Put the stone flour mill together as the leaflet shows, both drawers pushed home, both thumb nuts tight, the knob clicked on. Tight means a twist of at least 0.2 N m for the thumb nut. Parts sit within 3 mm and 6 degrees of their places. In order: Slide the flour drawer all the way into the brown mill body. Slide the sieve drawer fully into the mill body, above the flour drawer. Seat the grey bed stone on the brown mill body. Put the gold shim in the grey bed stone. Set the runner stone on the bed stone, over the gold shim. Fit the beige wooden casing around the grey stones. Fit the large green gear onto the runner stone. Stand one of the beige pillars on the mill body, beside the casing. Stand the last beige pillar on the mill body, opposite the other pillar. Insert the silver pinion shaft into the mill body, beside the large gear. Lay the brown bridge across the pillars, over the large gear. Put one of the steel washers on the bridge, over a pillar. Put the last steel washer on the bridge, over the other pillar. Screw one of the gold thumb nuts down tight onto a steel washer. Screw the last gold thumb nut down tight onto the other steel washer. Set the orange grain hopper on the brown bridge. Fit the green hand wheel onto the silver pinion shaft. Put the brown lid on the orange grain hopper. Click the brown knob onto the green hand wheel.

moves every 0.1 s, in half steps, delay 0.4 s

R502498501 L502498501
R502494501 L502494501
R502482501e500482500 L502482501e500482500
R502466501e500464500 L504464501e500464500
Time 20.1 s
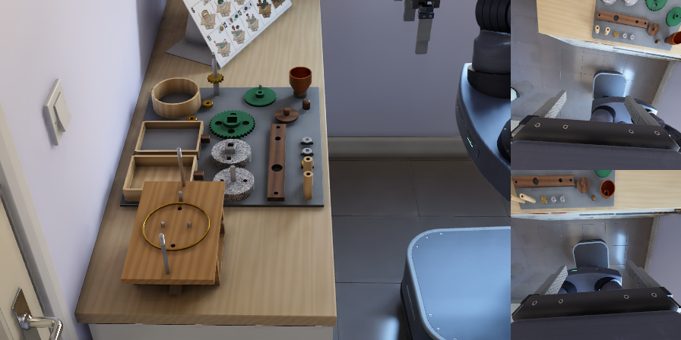C540 R572680622500600500499500600110e633630670 L568665542500600500499500600110e640631524

R504450501e500452500 L504450501e500452500
R504442501e498454499 L504442501e496454501
R502444501e498454499 L502444501e496454501
R502454501e498456499 L502454501e498456501
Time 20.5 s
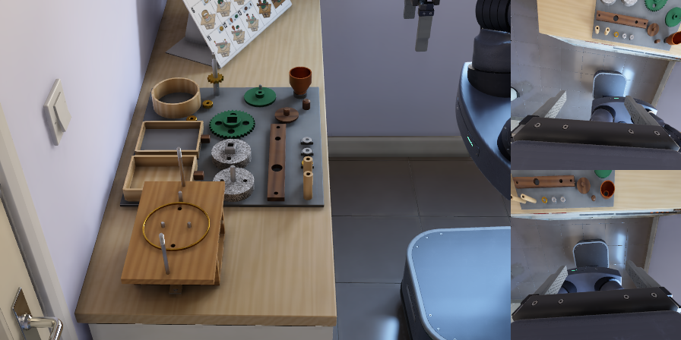C540 R571677622500600500499500600110e633630670 L568662542500600500499500600110e640631524

R502458501e500456500 L502458501e500456500
R502458501e500456500 L502458501e500456500
R502464501e502456501 L502464501e502456499
R502480501e502468501 L502480501e504468499
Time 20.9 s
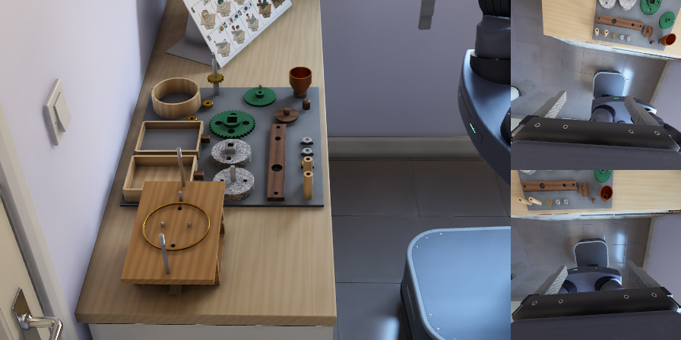C540 R572667622500600500499500600110e633620670 L568651542500600500499500600110e639621524

hold
hold
hold
hold
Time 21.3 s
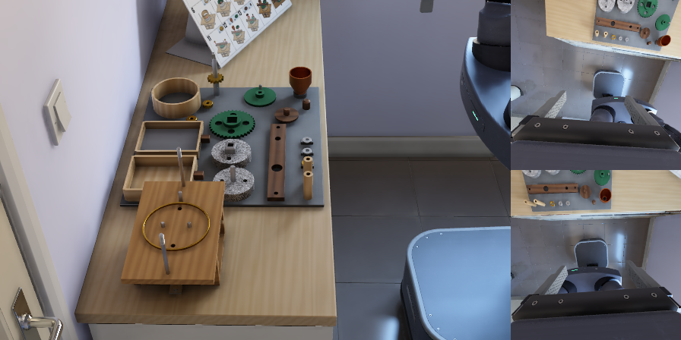C540 R572659622500600500499500600110e633611670 L568644542500600500499500600110e639612524

hold
B502502501
B506508503
B512515506
B518523508
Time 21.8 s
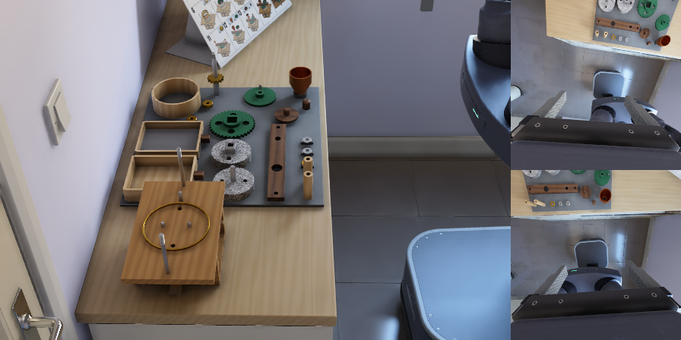C540 R572659622500600500499500600110e633609670 L568644542500600500499500600110e640610524

B524530511
B528536513
B532542516
B536547518
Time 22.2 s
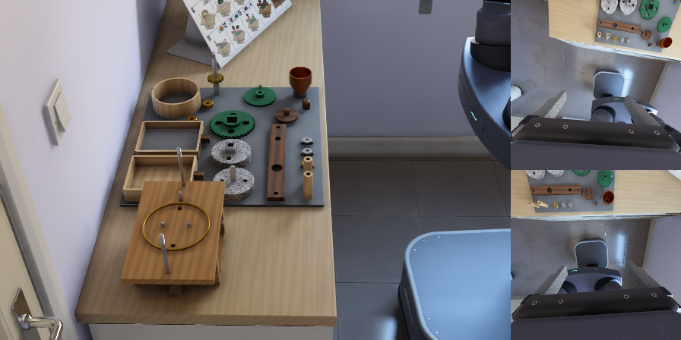C540 R569659618500600500498500600110e630609667 L566644538500600500498500600110e638610521

B539552519
B541554520
B544558522
B545559522
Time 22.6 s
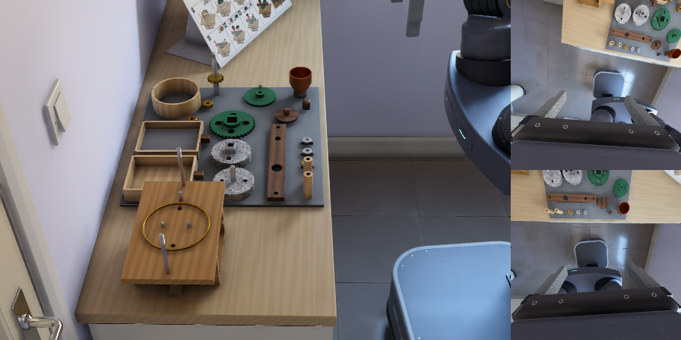C540 R556659598500600500494500600110e617609651 L557644518500600500494500600110e630610505

B545559522
B545559522
B543556521
B542554520
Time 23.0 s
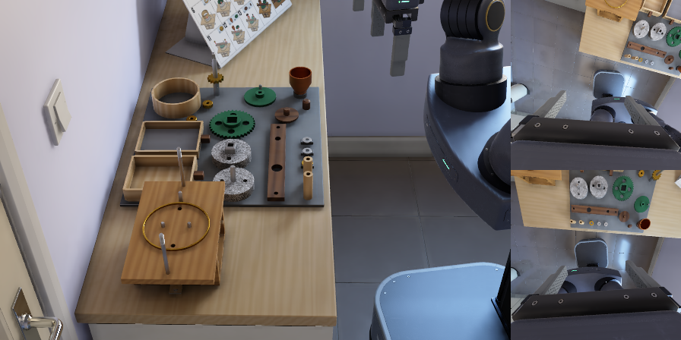C540 R539659568500600500488500599110e598609626 L545644488500600500488500599110e619610481

B538549518
R505498506 B535546517
B531541516
B527535514
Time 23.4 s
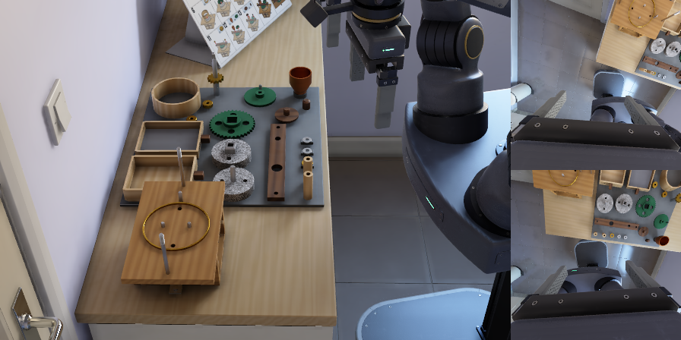C540 R524659536500600500482500598110e579609597 L534644457500600500482500598110e609610454

B522528511
B516520507
B510512504
B504506502
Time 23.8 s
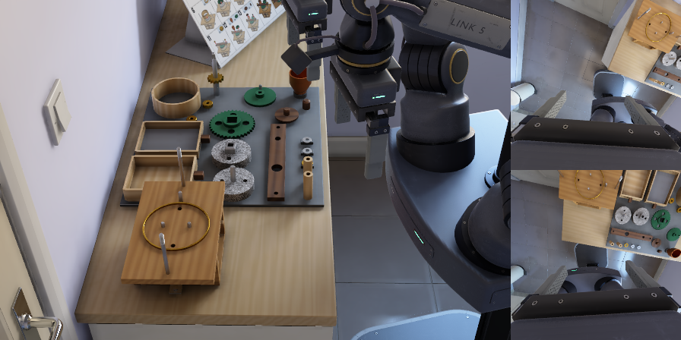C540 R514659511500600500477500597110e565609574 L528644432500600500477500597110e603610433

hold
hold
hold
hold
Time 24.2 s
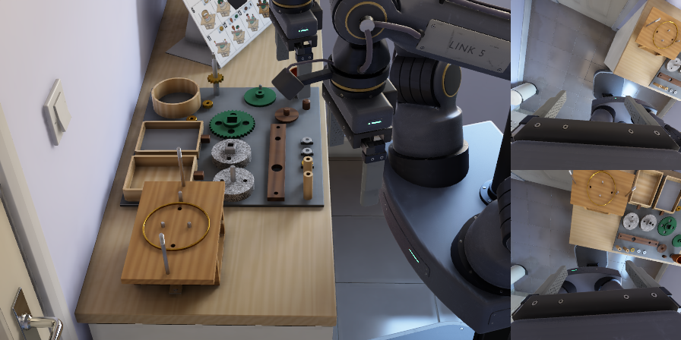C540 R510659501500600500475500597110e559609563 L525644422500600500475500597110e600610422

hold
L504498501
hold
hold
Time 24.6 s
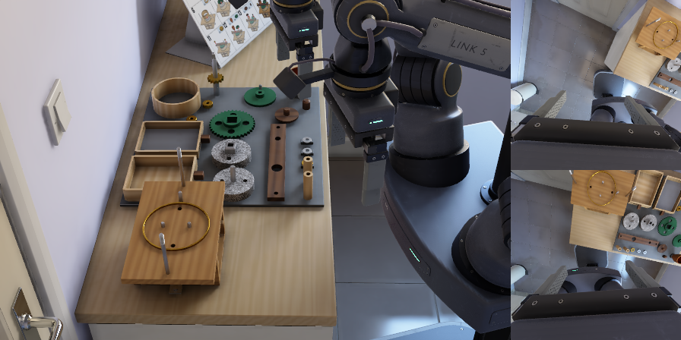C540 R510659501500600500475500597110e559609562 L526644423500600500475500597110e600610422

hold
R490500514499502502460 L523498507
R477508529499504502460 L543498515
R461532547499506504460 L568498523
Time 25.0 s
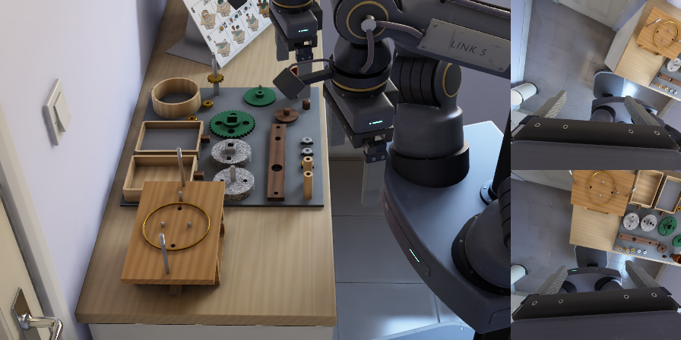C540 R510659501500600500475500597110e558609562 L526644422500600500475500597110e600610422

R450556556500508506500 L579498528
R444574561500510508460 L583498529
R444584562500510508460 L584498527
R444586561500510508460 L574498524
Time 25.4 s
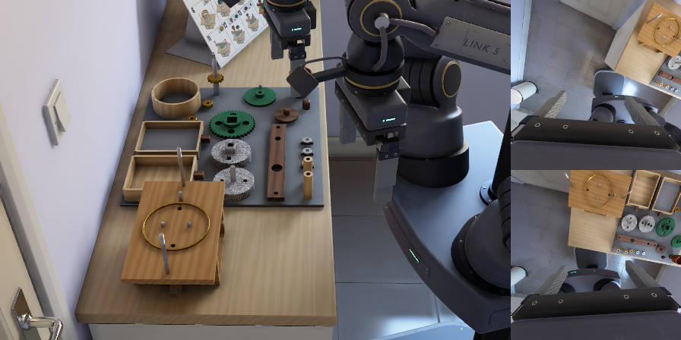C540 R507660504499600500477500597103e559609563 L531644424500600500475500597110e603610421

R447586559500510508500 L559498520
R448586555500510508500 L532500512
R448590555500510508500
R449590553498508508500 L502500501
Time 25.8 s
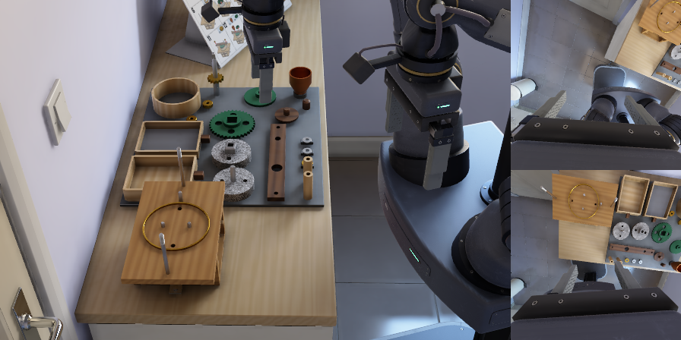C540 R495676517495600500483499599062e559610566 L547644429500600500475500597110e618612420

R450592556498508506500
R452590555500508506500
R450594554500508506500
R453590551500508506500
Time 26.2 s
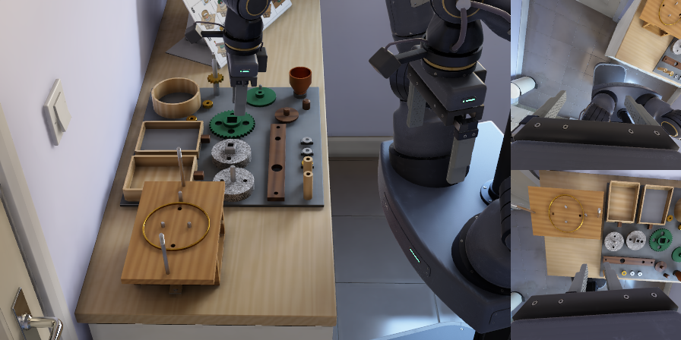C540 R484694528489599500491499600030e555611565 L553644431500600500475500597110e624614419

R454594549500508506500
R457596548500508508500
R457598546498508508500
R462596543498508506500
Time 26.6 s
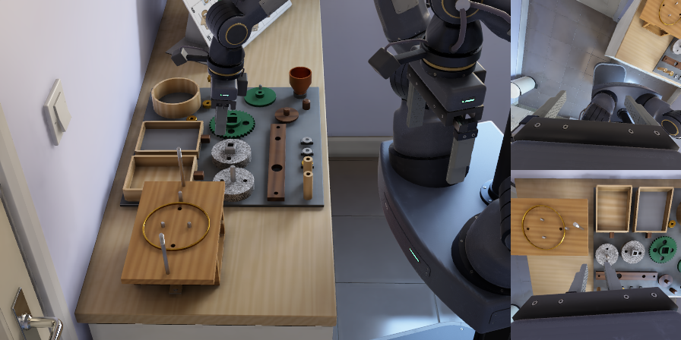C540 R473713539486599500496499600030e546614563 L553644431500600500475500597110e624614419

R466594536500506506500
R477580527501504504500
R487558515501502504500
R496528505499502502500
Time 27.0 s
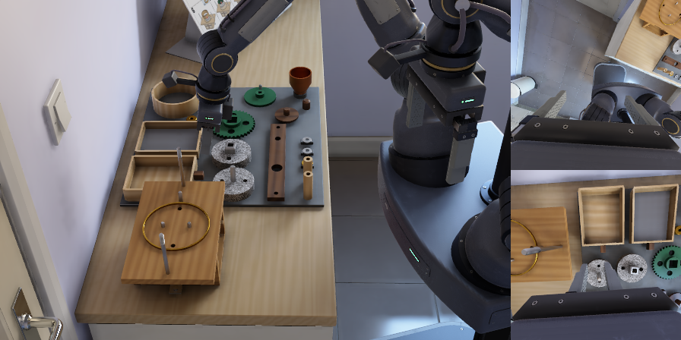C540 R465731547482598500501500600030e532620561 L553644431500600500475500597110e624614419

R502508501
hold
hold
hold
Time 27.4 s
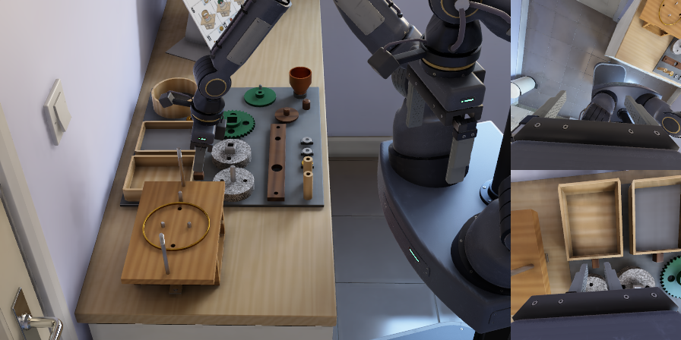C540 R460749553479598501504500600030e520629561 L553644431500600500475500597110e625614419

hold
L504498501
R504496499
hold
R502498501 L504498499
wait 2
R500512500
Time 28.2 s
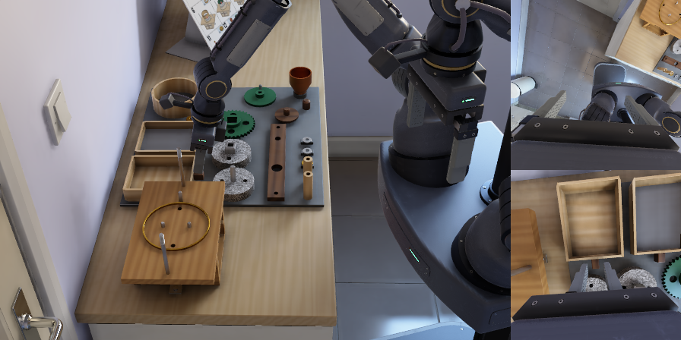C540 R460749553480598501505500600030e520630561 L553644431500600500475500597110e625614419

R500526500
R500536500
R500536500
R502530499
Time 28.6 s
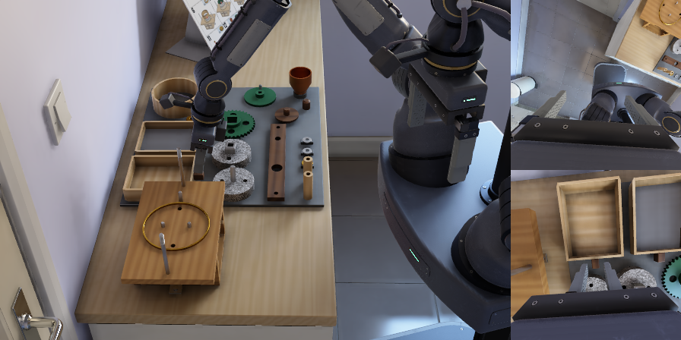C540 R460749553480598501505500600030e520630561 L553644431500600500475500597110e625614419

R502520501
R502510501
hold
hold
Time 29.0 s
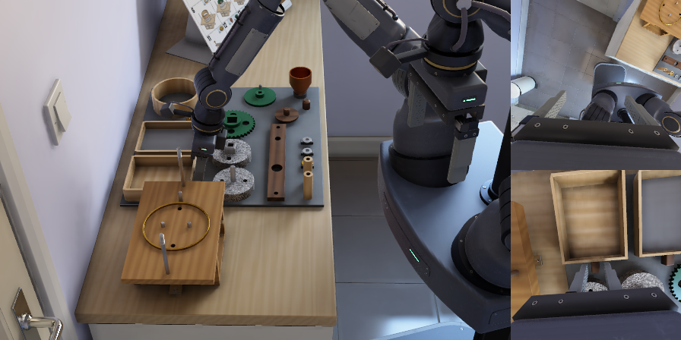C540 R459754553480598501505500600030e516634560 L553644431500600500475500597110e625614419

hold
R502498499500500500470
hold
hold
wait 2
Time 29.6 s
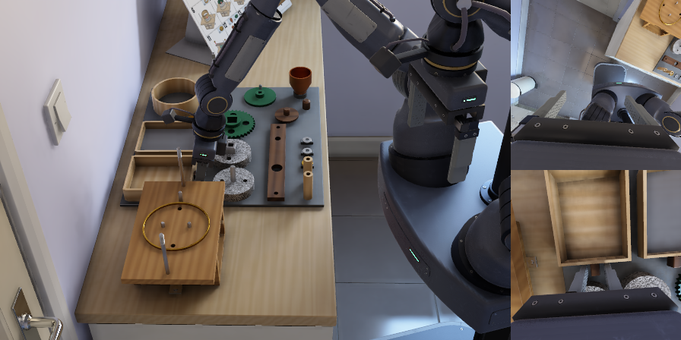C540 R459758553480598501505500600030e514635559 L553644431500600500475500597110e625614419

hold
R502494501
R502488501
R502466501
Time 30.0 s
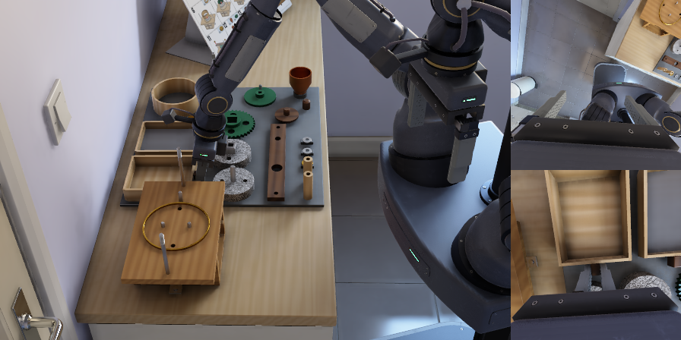C540 R460758553480598501505500600016e514635559 L553644431500600500475500597110e625614419

R504440501
R511412499
R517398499
R526390497
R534394498
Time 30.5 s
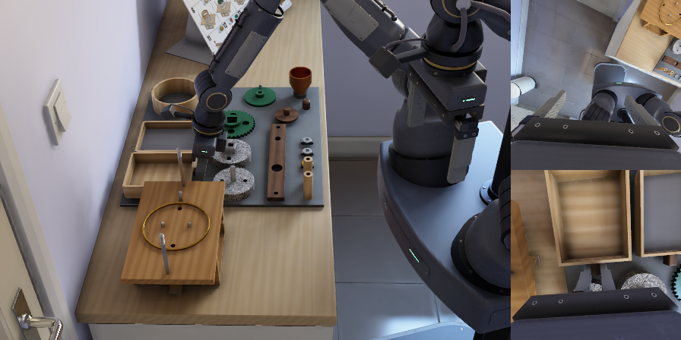C540 R460754553480598501505500600015e516634560 L553644431500600500475500597110e625614419

R548398493
R557402490
R567412485
R576420477
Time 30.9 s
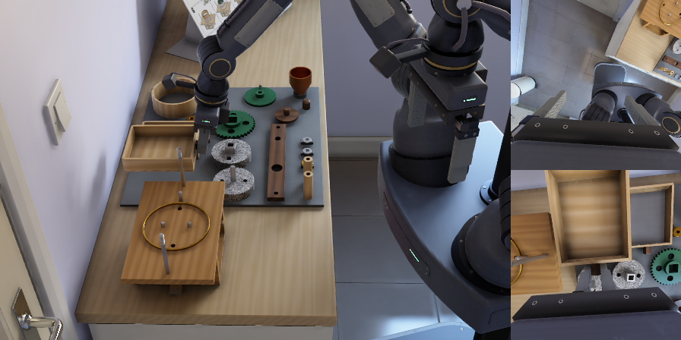C540 R463734553480598501505500600015e528623562 L553644431500600500475500597110e625614419

R585434467
R592448457
R593468448
R590486437
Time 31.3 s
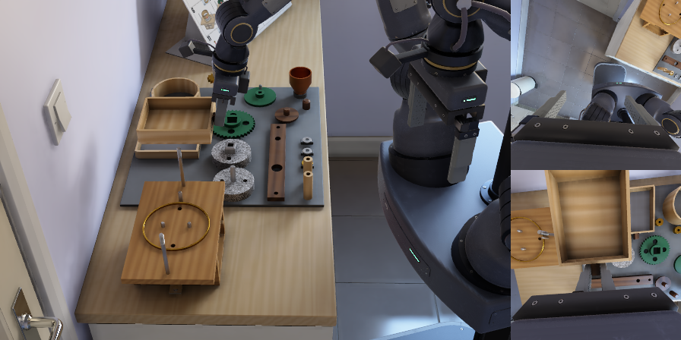C540 R475715550480598501505500600015e547614566 L553644431500600500475500597110e625614419

R582506428
R576522420
R566536418
R559548415
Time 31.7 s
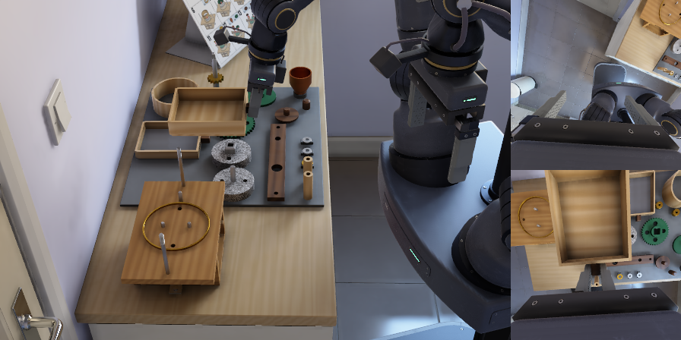C540 R494706541479598501505500600015e565611572 L553643431500600500475500597110e625614419

R546558418
R537568419
R529578423
R524582428
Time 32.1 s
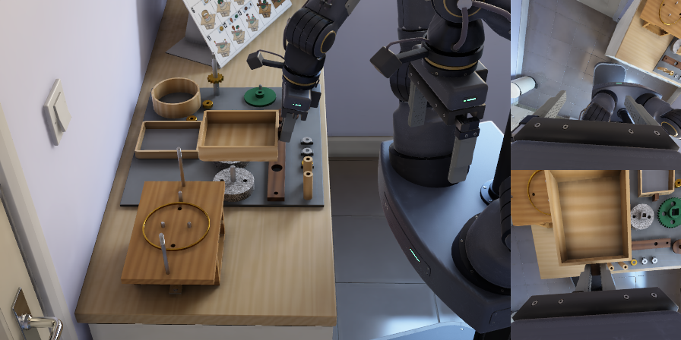C540 R508711525479598501505500600015e567610572 L553643431500600500475500597110e625614419

R517586436
R513594443
R507600454
R503596468
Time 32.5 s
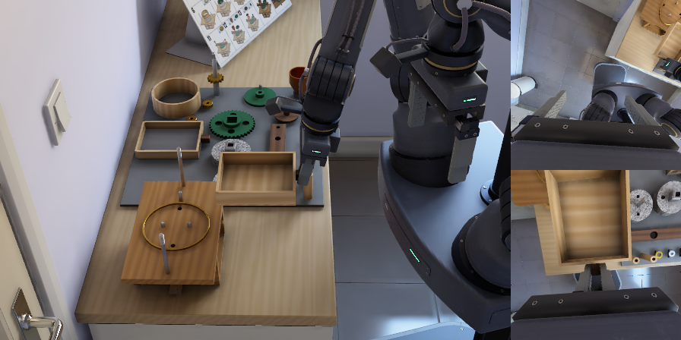C540 R515724511480598501505499600015e553610558 L553644431500600500475500597110e625614419

R502586480e485546375
R502566488e502540396
R499542496e511528428
R500518500e510514466
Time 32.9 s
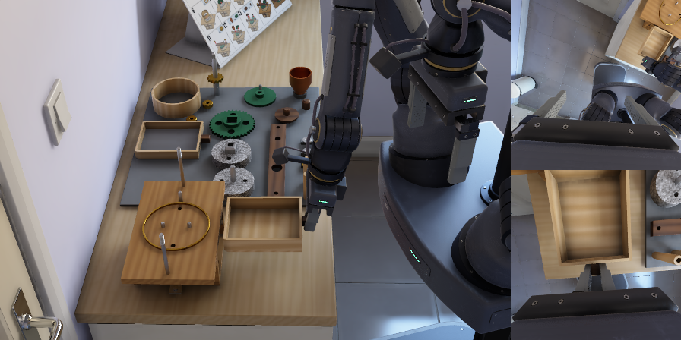C540 R517743499480598501505500600015e540616532 L553644431500600500475500597110e625614419

Re505502491
R501498502499500502500e502500499 L501498504
R499498502
hold
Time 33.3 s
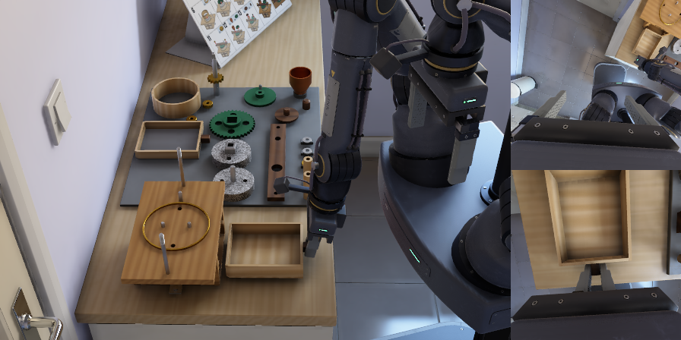C540 R517758495480598501505500600015e538624510 L553644431500600500475500597110e625614419

hold
hold
hold
R501498502
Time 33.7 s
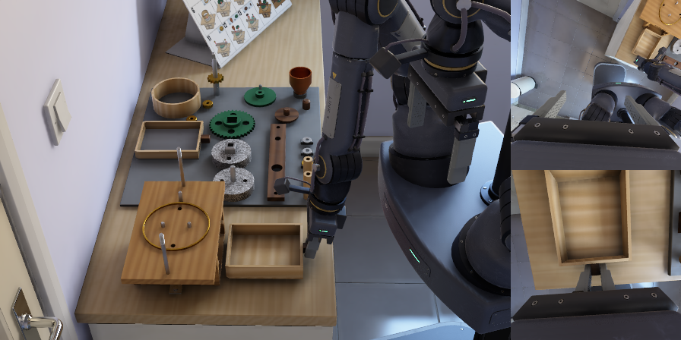C540 R518758495480598501505500600015e539625509 L553644431500600500475500597110e625614419

hold
R501498502
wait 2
R499498502
R495498503
R491496502
R491496502
R491498502
R491498502
R491498502
